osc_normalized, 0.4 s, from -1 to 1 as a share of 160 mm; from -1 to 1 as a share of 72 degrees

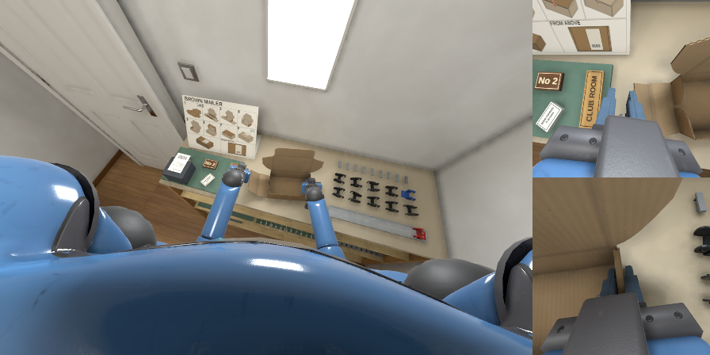R 537 -159 880, 69 -2 -73, 7 -99 10, 15. L 501 186 985, 63 4 -77, -17 -97 -19, 21. Base. Head 9 63. Camera 85 9 1751, 45 7 -89, 15 -99 0

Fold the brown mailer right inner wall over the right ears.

[0.000, 0.000, 0.000, 0.000, 0.000, 0.000, 1.00, 0.061, 0.033, -0.339, -0.042, -0.077, 0.148, 0.55, 0.000, 0.000, 0.000, 0.000, 0.000]
